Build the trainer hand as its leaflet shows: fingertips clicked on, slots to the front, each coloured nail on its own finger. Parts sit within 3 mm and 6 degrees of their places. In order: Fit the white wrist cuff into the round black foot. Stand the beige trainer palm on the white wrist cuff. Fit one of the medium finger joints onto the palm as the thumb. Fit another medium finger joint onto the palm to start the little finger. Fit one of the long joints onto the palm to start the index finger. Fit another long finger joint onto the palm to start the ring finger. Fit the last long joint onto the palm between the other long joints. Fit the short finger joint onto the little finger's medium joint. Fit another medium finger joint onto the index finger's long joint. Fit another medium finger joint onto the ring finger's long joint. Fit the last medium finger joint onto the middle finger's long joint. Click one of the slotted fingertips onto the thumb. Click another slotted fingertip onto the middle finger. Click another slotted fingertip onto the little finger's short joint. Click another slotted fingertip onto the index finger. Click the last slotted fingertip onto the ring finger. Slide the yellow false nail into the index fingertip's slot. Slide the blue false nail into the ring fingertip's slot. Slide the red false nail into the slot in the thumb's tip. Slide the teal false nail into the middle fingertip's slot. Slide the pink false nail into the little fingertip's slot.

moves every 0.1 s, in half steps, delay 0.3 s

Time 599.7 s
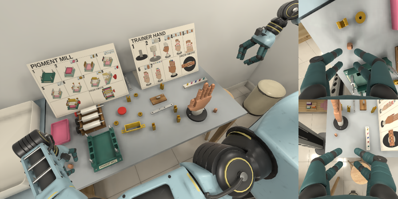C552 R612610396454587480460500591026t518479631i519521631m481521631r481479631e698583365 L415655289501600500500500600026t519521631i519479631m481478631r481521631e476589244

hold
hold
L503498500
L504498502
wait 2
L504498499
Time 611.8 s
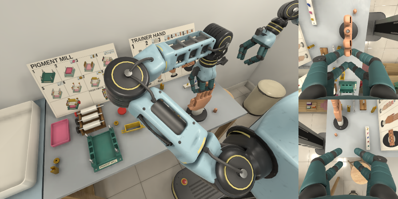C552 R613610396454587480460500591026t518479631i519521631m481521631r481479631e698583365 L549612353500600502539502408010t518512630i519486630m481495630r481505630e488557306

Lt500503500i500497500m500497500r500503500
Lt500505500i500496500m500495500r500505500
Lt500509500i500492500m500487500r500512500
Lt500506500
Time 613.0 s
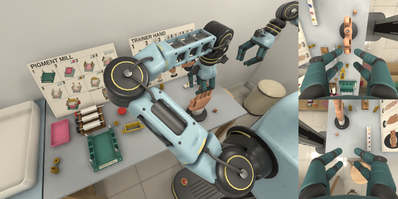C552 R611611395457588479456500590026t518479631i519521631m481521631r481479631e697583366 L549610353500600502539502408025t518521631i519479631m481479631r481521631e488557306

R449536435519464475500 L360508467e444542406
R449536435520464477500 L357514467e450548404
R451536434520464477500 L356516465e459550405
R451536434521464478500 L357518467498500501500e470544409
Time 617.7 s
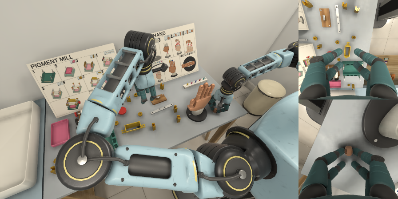C552 R589664365500600500414500552015t518486632i519517631m481514631r481486631e661598386 L495610342501600500539500408025t518521631i519479631m481479631r481521631e472571270

Rm500495500r500505500
Rt500501500i500498500m500499500r500501500
Rt500509497i500486495m500488494r500512494
Rt500517492i500474488m500477486r500523486
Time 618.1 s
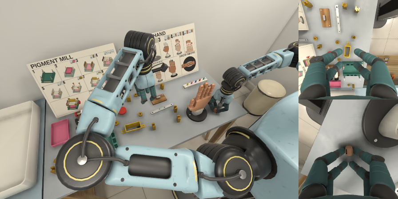C552 R589664365500600500414500552016t518485631i519518631m481509631r481492631e661597386 L494610342501600500539500408025t518521631i519479631m481479631r481521631e472571270

Rt500521490i500469483m500471481r500529481
Rt500519490r500527481
Rm500473482
Rt500518491
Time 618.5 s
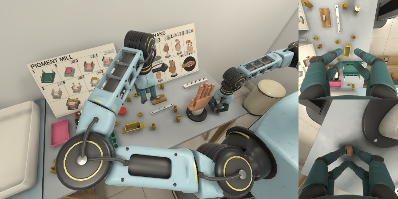C552 R589664365500600500414500552012t518488630i519515631m481506630r481495630e661598386 L495610342501600500539500408025t518521631i519479631m481479631r481521631e472571270

Rr500527482
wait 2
R502482499
R502466499
R502456499
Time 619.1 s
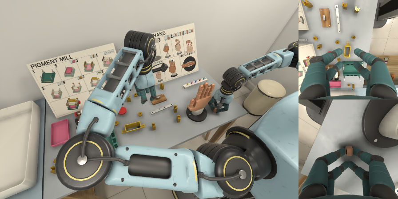C552 R589664365500600500414500552011t518489630i519515631m481505630r481495630e661598386 L495610342501600500539500408025t518521631i519479631m481479631r481521631e472571270

R502460499
R502472499
hold
hold
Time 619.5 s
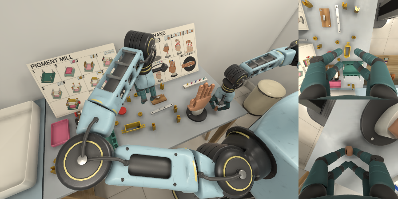C552 R589659365500600500414500551011t518489630i519515631m481505630r481495630e661596386 L495610342501600500539500408025t518521631i519479631m481479631r481521631e472571270

hold
hold
R502480499
R502458499
R500424500
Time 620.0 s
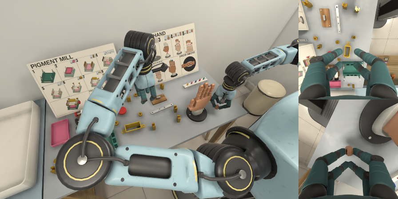C552 R589657365500600500414500552011t518489630i519515631m481505630r481495630e662594386 L495610342501600500539500408025t518521631i519479631m481479631r481521631e472571270

R502398499
R502376499500502500500
R499366498500504500500
R486362495500514500500e478434504
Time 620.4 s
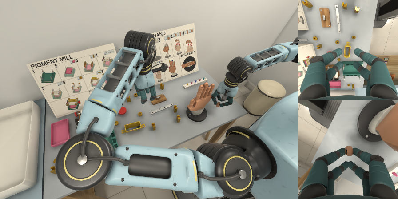C552 R588649365500600500414500551011t518489630i519515631m481505630r481495630e662592387 L495610342501600500539500408025t518521631i519479631m481479631r481521631e472571270

R472366494500524500500e457430503
R460374491500536500500
R451386490500542500500i500469483
R447406488501546502500
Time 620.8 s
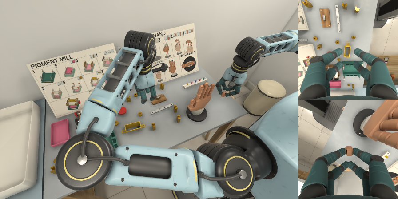C552 R587628365499600500417499555011t518489630i519515631m481505630r481495630e661583387 L495610342501600500539500408025t518521631i519479631m481479631r481521631e472571270

R446426486501548502500
R446446486501548502500
R447460488501548502500
R453482489502544503500
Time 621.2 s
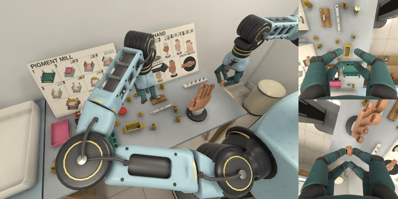C552 R579611363500600501431499573011t518489630i519515631m481505630r481495630e652573387 L494610342501600500539500408025t518521631i519479631m481479631r481521631e472571270

R460500491502536503500
R474518493501526502500
R486526495
R496522498
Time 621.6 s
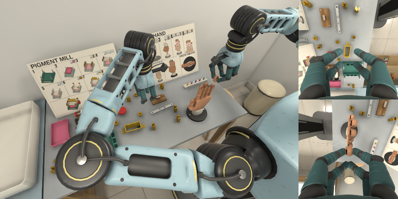C552 R572605362500600502450498587011t518489630i519515631m481505630r481495630e642567386 L494610342501600500539500408025t518521631i519479631m481479631r481521631e472571270

hold
hold
R503500498501500502500
R503500498
